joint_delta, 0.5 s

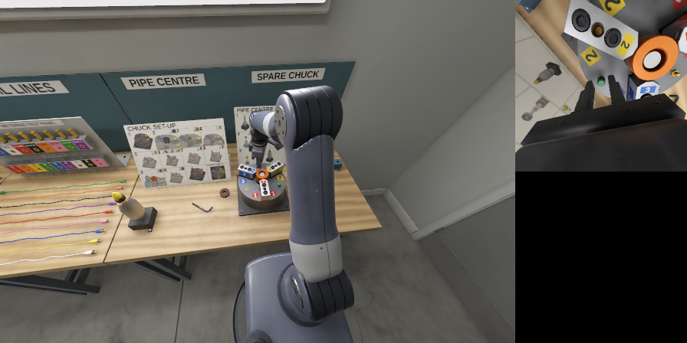R joints -10 41 77 0 62 116, 551 90 119, -1 0 -100, -96 28 1, 28. Torso joints 538. Base. Head -5 50. Camera 18 147 699, 64 -6 -77, -9 -100 0

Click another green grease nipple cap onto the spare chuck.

R500490494500515500500 B500500500
